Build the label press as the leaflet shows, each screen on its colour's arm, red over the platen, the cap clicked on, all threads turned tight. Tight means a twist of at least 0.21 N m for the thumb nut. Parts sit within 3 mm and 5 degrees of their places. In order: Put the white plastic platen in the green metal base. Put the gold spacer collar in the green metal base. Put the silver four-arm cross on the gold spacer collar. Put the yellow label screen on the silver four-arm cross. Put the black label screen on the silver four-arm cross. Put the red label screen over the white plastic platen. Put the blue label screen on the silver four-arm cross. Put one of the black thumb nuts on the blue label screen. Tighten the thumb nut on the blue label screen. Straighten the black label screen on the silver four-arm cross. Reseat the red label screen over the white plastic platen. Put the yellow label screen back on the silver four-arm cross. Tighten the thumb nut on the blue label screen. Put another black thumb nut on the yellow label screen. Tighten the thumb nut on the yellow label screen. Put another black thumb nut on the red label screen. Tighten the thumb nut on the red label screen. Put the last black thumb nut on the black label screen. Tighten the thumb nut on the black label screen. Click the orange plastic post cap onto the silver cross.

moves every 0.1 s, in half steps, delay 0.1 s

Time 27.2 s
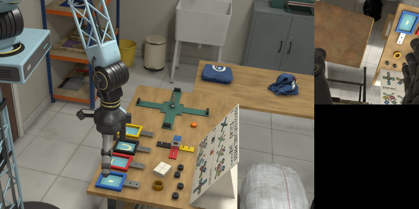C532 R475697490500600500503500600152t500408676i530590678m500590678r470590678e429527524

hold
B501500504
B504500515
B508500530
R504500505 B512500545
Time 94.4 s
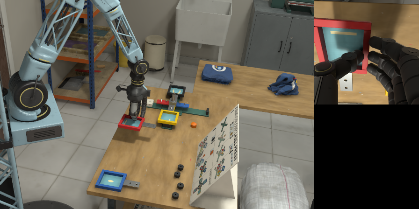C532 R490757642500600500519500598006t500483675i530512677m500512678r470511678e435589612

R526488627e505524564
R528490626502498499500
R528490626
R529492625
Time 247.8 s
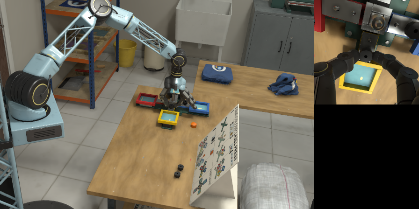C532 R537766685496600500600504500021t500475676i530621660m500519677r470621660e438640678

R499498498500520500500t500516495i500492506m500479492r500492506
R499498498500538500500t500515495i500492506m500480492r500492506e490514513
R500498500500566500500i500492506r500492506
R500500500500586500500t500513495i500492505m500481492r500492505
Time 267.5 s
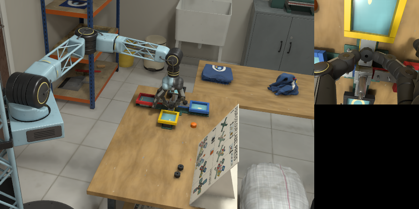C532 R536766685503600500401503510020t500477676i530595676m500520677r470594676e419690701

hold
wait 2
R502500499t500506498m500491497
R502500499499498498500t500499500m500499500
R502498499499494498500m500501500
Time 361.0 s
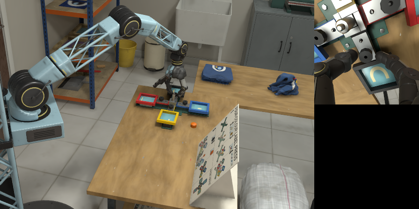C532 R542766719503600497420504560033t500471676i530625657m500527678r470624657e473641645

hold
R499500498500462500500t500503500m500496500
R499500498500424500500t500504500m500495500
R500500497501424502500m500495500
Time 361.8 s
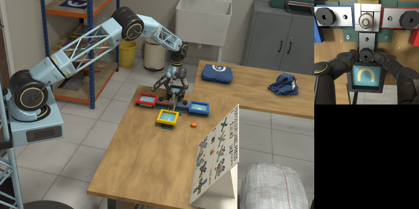C532 R542765719504600499403504522024t500474676i530625657m500522678r470624657e475641641

R500500500500528500500t500522491i500493506m500469485r500492506
R500500500500548500500i500492506r500492506
R500500500500572500500t500522491i500492506m500469485r500492506
R500498500500588500500i500492506r500492505
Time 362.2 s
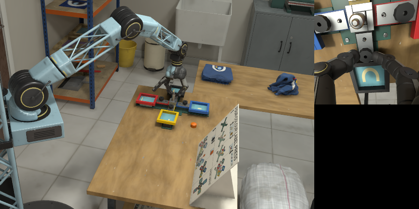C532 R542766719503600499409504542020t500476675i530617663m500518676r470616664e474641643

R500498500500594500500i500492505r500492505
R500498500500598500500i500492505m500470486r500492505
R499498498499598498500i500492505r500492505
R499498498499598498500i500492505r500492505
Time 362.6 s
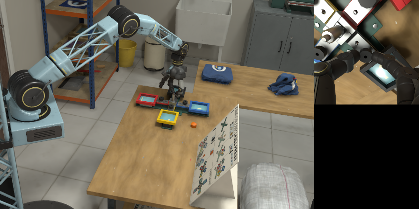C532 R542766719501600497455503589020t500476675i530607670m500518677r470606670e470641648

R497498500500598500500t500521492i500493503r500491504
R499498498500600500500
R499498498500598500500
R499498498500598500500t500520492i500496502m500470486r500499501
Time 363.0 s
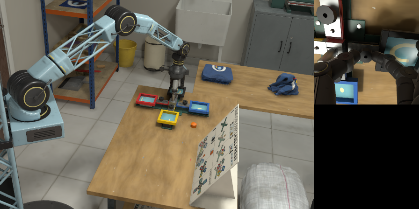C532 R542766719499600497525504597020t500476675i530598675m500519677r470596675e467642654

R499498498500598500500t500519493m500471487
R500498500499598498500m500472487
R498498501499598498500t500518493
R497498500500598500500m500473488
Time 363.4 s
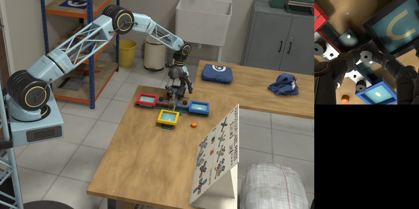C532 R542766719497600498582504557020t500476675i530595676m500519677r470595676e463642658

R497498500500598500500
R499498498500598500500
R497498500500596500500
R498498501502566499500t500517494m500474489
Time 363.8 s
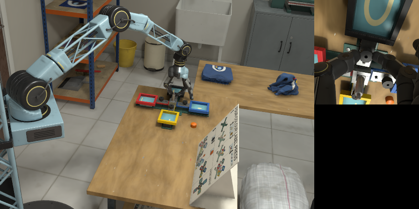C532 R542766718496600500599504489020t500476675i530594677m500519677r470595676e459643662

R498498501500528500500t500516494
Rm500475489
Rt500515494
Rt500513496m500479492
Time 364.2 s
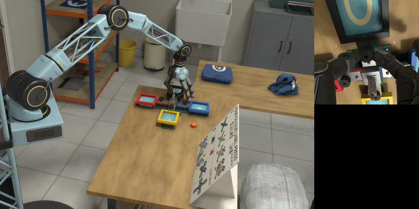C532 R542766718496600501591504460020t500476675i530594677m500520677r470595676e458643664

Rt500505498m500491497
R498498501500494500500t500499500m500499500
R498498501500490500500m500501500
R500500500500488500500t500499500e498500501
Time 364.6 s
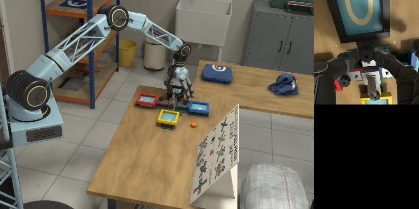C532 R542766719497600501592503462023t500475675i530594677m500522678r470595676e458643664

R500500500501480502500t500499500
R500500500501466502500t500498500m500501500
R500498500500442500500t500496500m500502499
R500494500500418500500m500502499
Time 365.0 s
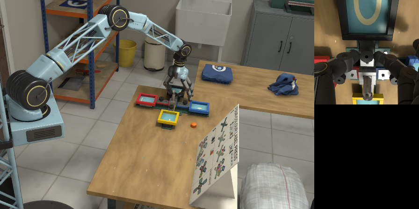C532 R542766719496600501598504480027t500474675i530594677m500523678r470595676e458643664

R498492501500406500500t500498500m500502499
R502494499500402500500t500500499i500502499m500501500r500502499
R500498500500402500500t500500501i500516492m500502500r500515492
R500498500498402501500i500523487m500502501r500522487
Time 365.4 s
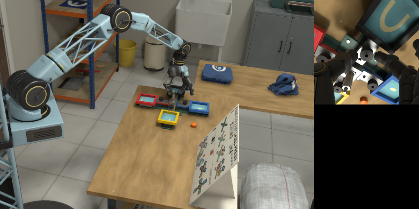C532 R542764719497600498588503547031t500472675i530595676m500525677r470596676e462641659

R500498500498402501500t500499501i500522486r500522486
R500500500500402500500i500514489r500514490
R497500500501402502500i500506495r500508493
R499500498500402500500i500505496r500505496
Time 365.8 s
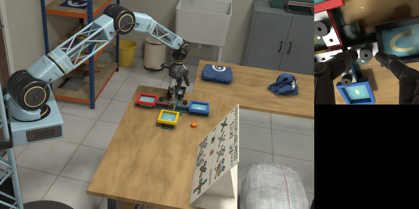C532 R542764719499600497535504593033t500471676i530619662m500527678r470621661e465641655

R500500500500402500500r500504497
R500502500500402500500i500505496
R500502500498404501500i500503497e514500480
R499504498498404501500
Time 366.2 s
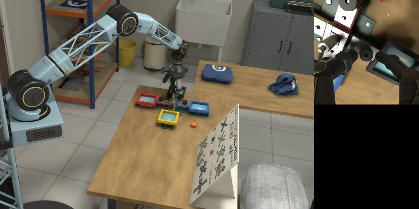C532 R542765719502600497465504594033t500471676i530624658m500527678r470624658e469640649

R497506500500404500500i500502498
R499504498500434500500
R502500499500472500500i500504496
hold
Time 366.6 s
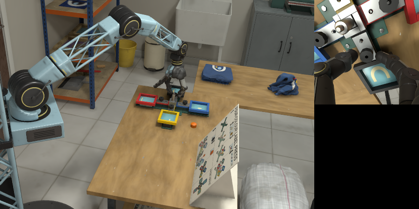C532 R542765719503600498421504561033t500471676i530622659m500527678r470625657e472640645

hold
R500500500500464500500t500502500i500502498m500499500
R498500501500424500500t500505500m500495500
R499500498501426502500t500505500
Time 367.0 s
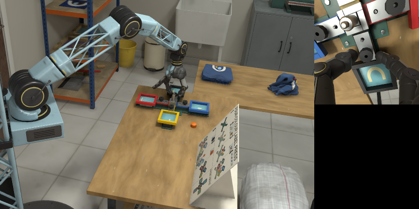C532 R542765719504600498411504545032t500472676i530622660m500527678r470625657e473640644

R500500497501464502500t500505500i500503497m500495500
R500500500500494500500t500503499m500497499
R498500501500508500500t500511496i500501499m500484494r500495504
R498500501500516500500t500519492i500498502m500472487r500493506
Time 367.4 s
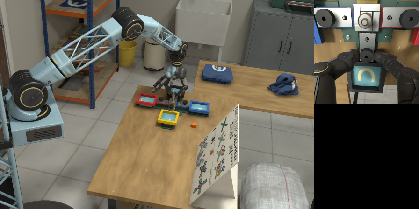C532 R542765719504600499403504523024t500475676i530621661m500523678r470625657e476641640

R500500500500528500500t500521491i500494505m500470486r500493506
R498498501500548500500t500521492i500492506m500471487r500492506
R498498501500572500500t500521492i500492506m500471487r500492506
R498498501500588500500i500494504m500470487r500492506
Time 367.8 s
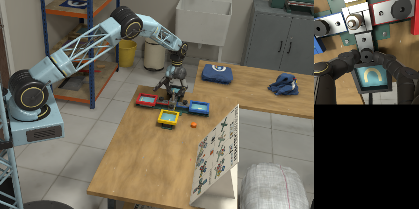C532 R542766719503600498412503548020t500477675i530614666m500520677r470615664e474641643

R500498500500594500500i500495503m500471487r500492505
R500498500500596500500i500496503r500492505
R500498500499598498500t500520492i500495503m500472488r500492505
R500498500499598498500m500473488r500492505
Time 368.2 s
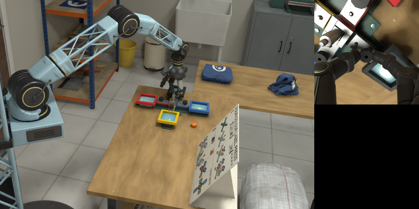C532 R542766719501600497463503593020t500477675i530608670m500520677r470606671e471641648

R500498500499598498500t500519493i500499501r500493504
R498498501500598500500i500498501m500474489r500496502
R498498501502598499500t500518493r500498501
R498498501502598499500t500518493i500499500m500475490r500498501
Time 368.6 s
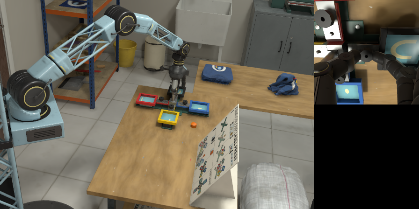C532 R542766719499600496533504594020t500477675i530604673m500520677r470599675e467642654

R498500501500600500500t500517494i500499500m500476490
R498500501500600500500t500516494i500498501m500476490
R498498501500598500500i500496502m500477491
R498498501500598500500t500515494i500496502m500478491e477502525
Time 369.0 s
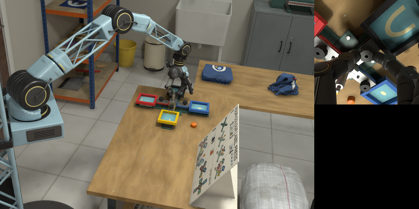C532 R542766719497600498587504549020t500477675i530602673m500520677r470597676e463642658

R498500501500598500500m500479491
R498498501500598500500i500497501m500479492
R500498500502596499500
R500498500502566499500i500497501
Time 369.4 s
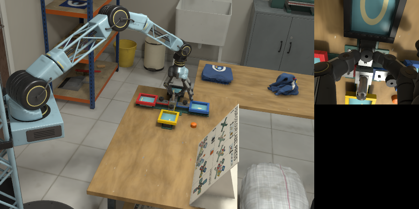C532 R542766718496600501598504480020t500477675i530597675m500520677r470597676e459643663

R500498503500528500500
hold
hold
R501498502500496500500t500512496i500499500m500482493
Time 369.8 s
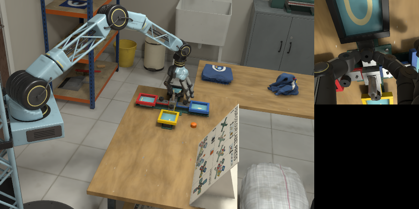C532 R542766718496600501591504459020t500477675i530595676m500521677r470597676e457643665

R501498502500494500500t500505498m500492497
R501498502500490500500t500499500i500501500m500500501
R501498502502486499500i500501500m500501500
R501500502502476499500
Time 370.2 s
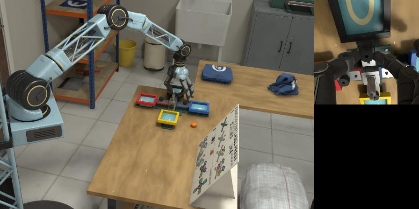C532 R542766718497600501593503464023t500475676i530596676m500522678r470597676e457643665

R500500500500462500500t500500499m500500499
R500496500498436501500t500498500m500501500
R500492500500414503500t500496500m500503500
R500492500501404502500t500496500m500503499
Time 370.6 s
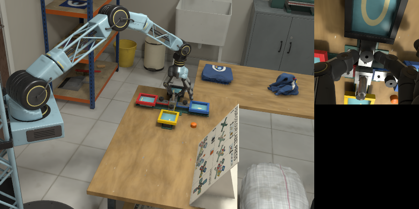C532 R542765719497600500600503499027t500474675i530596676m500524678r470597676e459642663

R502496499500402500500i500507497m500502500r500507496
R500498500500402500500i500517491r500516491
R500500500498402501500i500517490m500501500r500516490
R497500500498402501500i500514490m500501500r500514490
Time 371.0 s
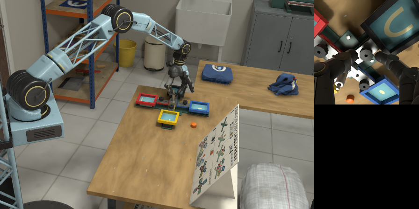C532 R542764719497600498576503565033t500471675i530607671m500527678r470608670e463641658

R497500500500402500500i500511492
R498500501500402500500i500511491r500508494
R500500500500402500500
R500502500500402500500i500503497r500507494e514498483
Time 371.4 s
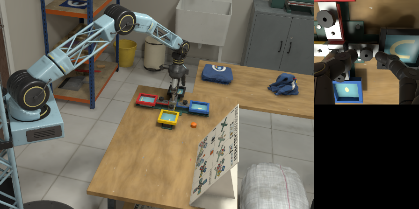C532 R542764719500600496514504599033t500470675i530621660m500527678r470615665e467641653

R499502498500404500500r500505496
R497502500500424500500i500503497r500505496
R502500499500462500500r500508493
R500500500r500505496
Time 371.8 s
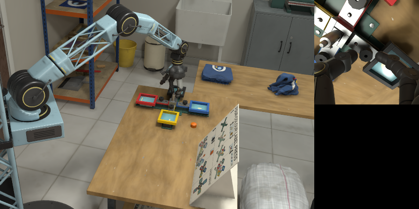C532 R542765719502600497455504589034t500470675i530620662m500527678r470620661e469640649

Ri500503497r500503497
Ri500503497
R502500499500480500500t500503500i500506494m500497500
R500502500498440501500t500504500m500496500
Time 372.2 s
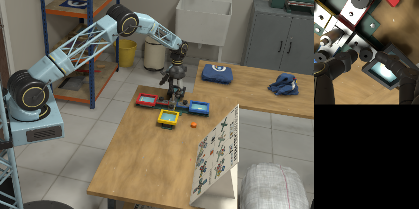C532 R542765719502600497454504589033t500470675i530617663m500527678r470624657e470640649

R499504498498418501500
R499504498500444500500t500501500m500496500
R500502500500484500500m500500501
R498500501500506500500t500508498i500504496m500489497r500497502
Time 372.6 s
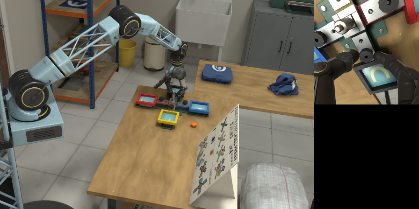C532 R542766719503600498421504561026t500473676i530619662m500523678r470624657e472640645

R500500500500514500500t500519493i500501499m500472488r500493506
R500498500500524500500t500527489i500497502m500462480r500492506
R500498500500538500500t500524490i500495504m500466482r500492506
R500498500502562499500t500525490i500495504m500466483r500492506
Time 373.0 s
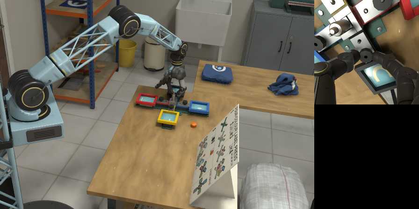C532 R542766719503600497430504571020t500476675i530614666m500519677r470617663e472641646

R500498500502584499500i500497502r500492505
R500498500500596500500t500523491m500467484r500492505
R500498500500598500500t500521491i500498501m500469485r500492505
R500498500500598500500t500520492i500497502m500471486r500492505
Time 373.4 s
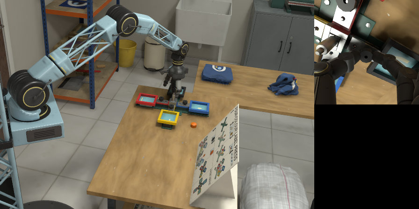C532 R542766719501600496484504599020t500476675i530609669m500520677r470608669e469641650

R497498500500598500500t500519493i500496502m500472487r500492504
R500498500500598500500t500518493i500496502m500473488r500492504
R500498500500598500500i500497502r500493504
R499498498500600500500t500517494i500495502m500474488
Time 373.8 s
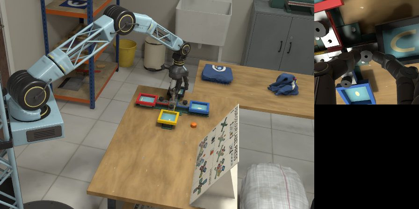C532 R542766719498600497552504585020t500477675i530604672m500520677r470598674e466642655

R500498500500600500500t500517494i500496502m500474489
R500498500500598500500t500516494m500475489
R500498500500598500500i500496502r500499500
R499498498500598500500m500476489
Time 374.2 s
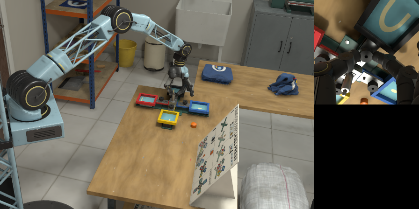C532 R542766719496600499595504529020t500476675i530601674m500520677r470595676e462643659

R499498498500598500500m500476490e474500525
R500498500499590498500t500515495i500498501
R498498501499558498500m500477490
hold
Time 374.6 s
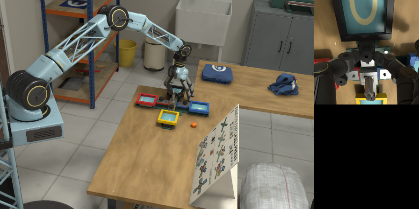C532 R542766718496600501593504464020t500477675i530597676m500520678r470594676e458643664

hold
Rt500514495i500499500m500478491
Rt500510497m500483494
Rt500504499m500494498
R500498500500496500500t500499500i500501500m500500499
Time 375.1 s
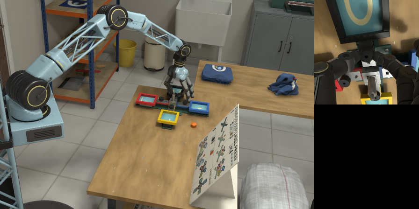C532 R542766718497600501592504460021t500477675i530595676m500521678r470595676e457643665

R500498500500492500500m500500499
R500498500500488500500t500499500m500500499
R500500500500476500500t500499500
R500500500500462500500t500497500m500502500
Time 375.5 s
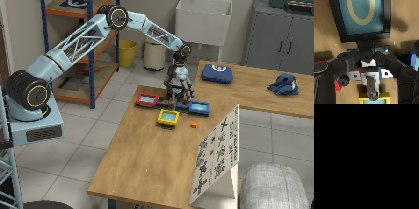C532 R542766719497600501594504465024t500475676i530597676m500523678r470595676e457643665

R500496500500438500500t500496499m500504500
R500492500501416502500
R500492500501404502500t500499500i500508496r500509496
R500496500500402500500t500499501i500516491r500517491
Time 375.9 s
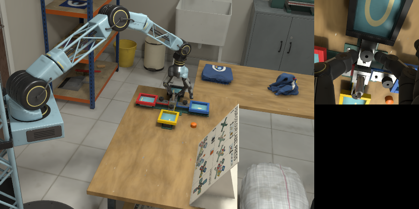C532 R542765719496600500600504507031t500472675i530597676m500526678r470595676e460642662

R500500500500402500500i500516490r500517490
R497500500498402501500i500513491r500516489
R499500498498402501500i500511492r500514489
R498500501500402500500i500511491r500511492
